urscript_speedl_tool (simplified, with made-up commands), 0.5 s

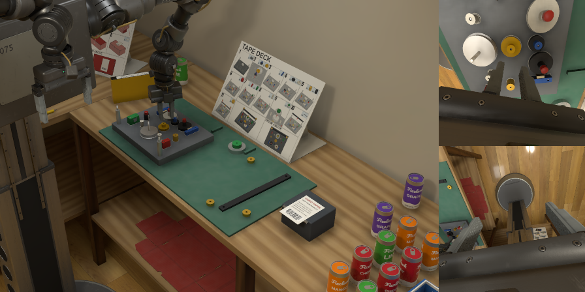R -360 801 1311, 0 100 0, -72 0 -70, 110. L -189 1230 1960, 0 100 0, 95 0 33, 27. Base. Camera 1335, 0 57 82, 100 0 0

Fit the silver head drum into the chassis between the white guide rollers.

right: speedl(in_tool([0.000, 0.000, 0.000, 0.00, 0.00, 0.00]), a=5)
right: rq_move(0)
left: speedl(in_tool([-0.169, 0.235, 0.019, 0.00, 0.00, 0.00]), a=5)
left: rq_move(192)
set_base([0.000, 0.000, 0.000])
